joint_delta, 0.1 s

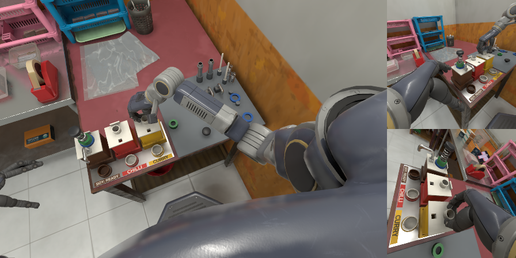R joints 16 28 -51 84 38 -67 -24, 476 24 145, -2 2 -100, 52 85 1, 26, tips 15 24 124, 24 64 125, 6 66 125, -10 43 56, -22 42 51. L joints 97 23 -45 80 79 -102 -50, 350 374 191, 4 -61 -79, -92 28 -26, 96, tips 15 12 123, 21 -106 124, 4 -106 125, -13 -107 122, -28 -104 102. Torso joints 699. Base. Head -22 64. Camera 91 -21 763, 40 -16 -90, -37 -93 0

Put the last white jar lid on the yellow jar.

R505512508531504463519518t500488500i500514500m500513500r500498502l500498503 B500500500
